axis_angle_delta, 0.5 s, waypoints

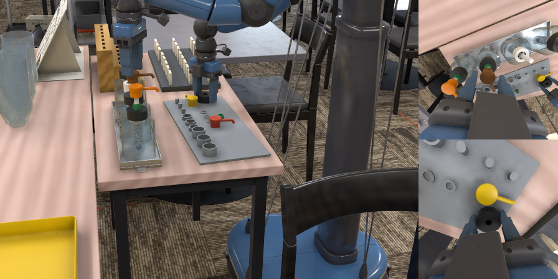R 319 -145 23, 0 0 -100, 65 -76 0, 52. L 563 102 214, 0 0 -100, -50 -86 0, 47. Base. Camera 664 1560 697, -19 -88 -43, -98 20 1

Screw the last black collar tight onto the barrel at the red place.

right position: 0.0 0.0 0.0; gripper: 4.3
left position: -5.7 -2.1 1.1; rotation: 0.00 -0.01 1.00 8.9
base: 0.0 0.0 0.0
